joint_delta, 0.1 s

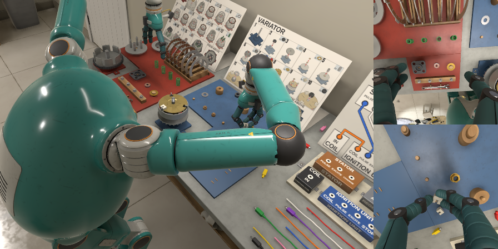R joints 112 71 -75 104 -80 90 -105, 504 -199 925, 0 0 -100, 96 -28 0, 8, tips 0 -13 145, 12 8 145, -12 15 146. L joints 134 87 -85 117 -64 95 -36, 420 243 1031, 0 0 -100, -10 -100 0, 110, tips 0 64 145, 12 -63 147, -12 -63 147. Torso joints 396. Base. Camera -118 -645 1644, 44 55 -71, 80 -60 4

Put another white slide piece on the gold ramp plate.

R551485518546544533422492t500503498i500500500m500494498 L498500499500499498500501t500500501i500500500m500500500 B500500500
